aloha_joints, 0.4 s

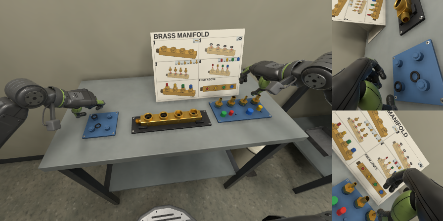R joints 21 75 -2 122 62 -65 15, 478 -372 1026, 32 -11 -94, 92 28 28, 44, tips 15 17 124, 24 76 125, 6 77 125, -10 41 66, -21 39 60. L joints 46 55 -36 109 70 -70 -30, 513 248 926, 31 17 -94, -47 88 0, 22, tips 17 -21 107, 17 -72 108, 6 -43 74, -10 -40 66, -21 -39 59. Torso joints 378. Base. Head -7 47. Camera 100 -10 1346, 67 -8 -74, -12 -99 0
[0.799, 0.959, -0.623, 1.901, 1.221, -1.222, -0.523, 0.23, 0.017, -0.021, 0.107, 0.017, -0.072, 0.108, 0.006, -0.043, 0.074, -0.010, -0.040, 0.066, -0.021, -0.039, 0.059, 0.362, 1.308, -0.028, 2.121, 1.086, -1.141, 0.262, 0.46, 0.015, 0.017, 0.124, 0.024, 0.076, 0.125, 0.006, 0.077, 0.125, -0.010, 0.041, 0.066, -0.021, 0.039, 0.060, 0.378, 0.000, 0.000, 0.000, -0.122, 0.826]

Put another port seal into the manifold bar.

[0.733, 0.955, -0.640, 1.889, 1.180, -1.153, -0.541, 0.23, 0.017, -0.021, 0.107, 0.017, -0.072, 0.108, 0.006, -0.043, 0.073, -0.010, -0.040, 0.065, -0.021, -0.039, 0.059, 0.362, 1.308, -0.029, 2.120, 1.086, -1.141, 0.262, 0.47, 0.015, 0.017, 0.124, 0.024, 0.076, 0.125, 0.006, 0.077, 0.125, -0.010, 0.040, 0.066, -0.021, 0.039, 0.060, 0.378, 0.000, 0.000, 0.000, -0.123, 0.825]
